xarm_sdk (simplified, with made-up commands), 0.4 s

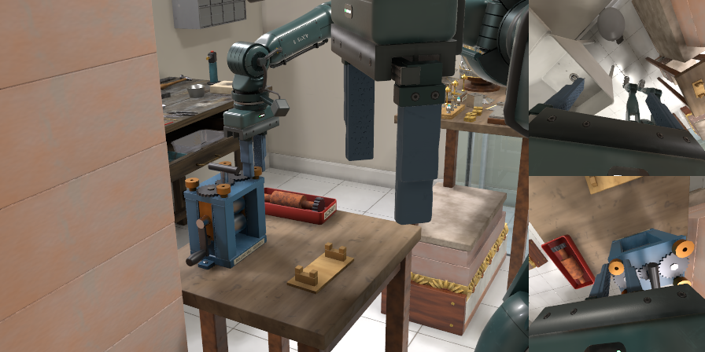R 477 -356 161, 0 0 -100, 70 72 0, 24. L 455 382 414, 0 0 -100, 0 -100 0, 110. Base. Camera 577 770 561, -10 -93 -35, -99 12 -4
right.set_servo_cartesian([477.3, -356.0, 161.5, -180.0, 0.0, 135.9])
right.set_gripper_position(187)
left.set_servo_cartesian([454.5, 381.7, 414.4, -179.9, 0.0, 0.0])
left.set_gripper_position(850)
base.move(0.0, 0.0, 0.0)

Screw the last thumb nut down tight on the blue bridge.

right.set_servo_cartesian([477.6, -353.4, 161.4, -180.0, 0.1, 89.5])
right.set_gripper_position(2)
left.set_servo_cartesian([454.7, 382.0, 414.2, -180.0, 0.0, 0.0])
base.move(0.0, 0.1, 0.0)
